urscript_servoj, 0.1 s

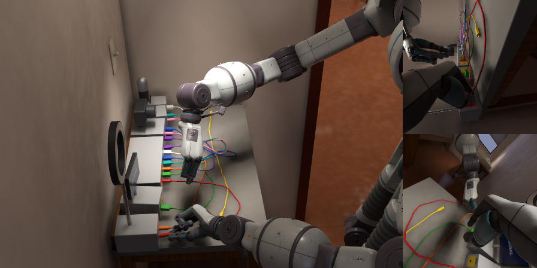R joints 57 16 -61 85 70 -66 -53, 641 155 124, 20 5 -98, -21 98 1, 8, tips 22 38 153, 24 78 155, 9 54 93. L joints 16 57 -39 100 6 -5 -18, 649 334 42, 83 18 -53, -28 95 -11, 0, tips 21 -50 153, 26 -65 155, 9 -56 78. Torso joints 563. Base. Camera 327 1274 1084, 19 -80 -57, -98 -21 -4
servoj([0.9966, 0.2785, -1.0710, 1.4879, 1.2240, -1.1435, -0.9243]) # right
rq_move(238) # right
set_thumb([0.022, 0.038, 0.153]) # right
set_index([0.024, 0.078, 0.155]) # right
set_middle([0.009, 0.054, 0.093]) # right
servoj([0.2856, 0.9904, -0.6815, 1.7513, 0.0966, -0.0799, -0.3167]) # left
rq_move(255) # left
set_thumb([0.021, -0.050, 0.153]) # left
set_index([0.026, -0.065, 0.155]) # left
set_middle([0.009, -0.056, 0.078]) # left
set_torso([0.563])
set_base([0.000, 0.000, 0.0000])

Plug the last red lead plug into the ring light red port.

servoj([0.9958, 0.2760, -1.0711, 1.4803, 1.2270, -1.1425, -0.9292]) # right
servoj([0.3060, 0.9882, -0.6953, 1.7335, 0.1006, -0.0731, -0.3169]) # left
set_thumb([0.025, -0.081, 0.139]) # left
set_index([0.031, -0.035, 0.139]) # left
set_middle([0.009, -0.055, 0.079]) # left
set_base([0.000, 0.000, -0.0001])
